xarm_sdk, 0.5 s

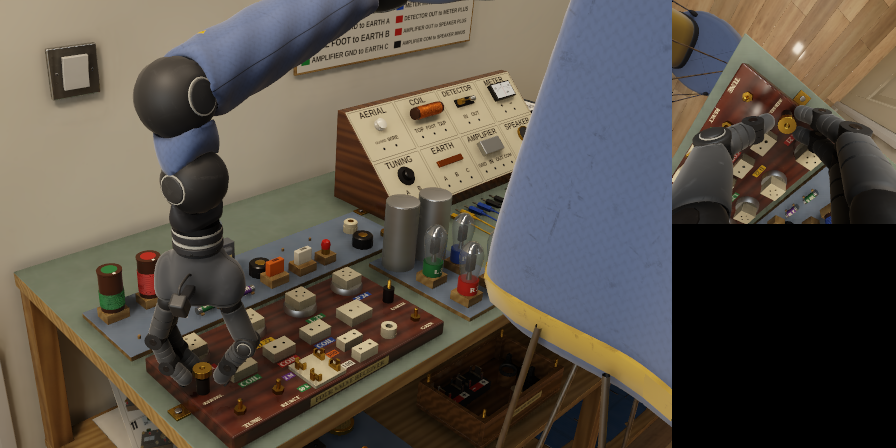R 513 237 66, 0 -1 -100, 81 58 0, 24, tips 0 -24 176, 15 23 178, -15 23 178. Base. Camera -166 665 670, 65 -62 -44, -68 -73 4
arm.set_servo_cartesian([512.6, 237.0, 65.8, -179.8, 0.5, 125.5])
arm.set_gripper_position(134)
arm.move_thumb(0.0, -23.9, 176.5)
arm.move_index(15.2, 22.5, 178.2)
arm.move_middle(-15.2, 22.9, 177.5)
base.move(0.0, 0.0, 0.0)

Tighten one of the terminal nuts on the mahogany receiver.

arm.set_servo_cartesian([515.9, 235.7, 65.5, -179.5, 0.2, 180.3])
arm.set_gripper_position(132)
arm.move_thumb(0.0, -23.2, 176.4)
arm.move_index(15.2, 22.0, 178.1)
arm.move_middle(-15.2, 22.7, 177.6)
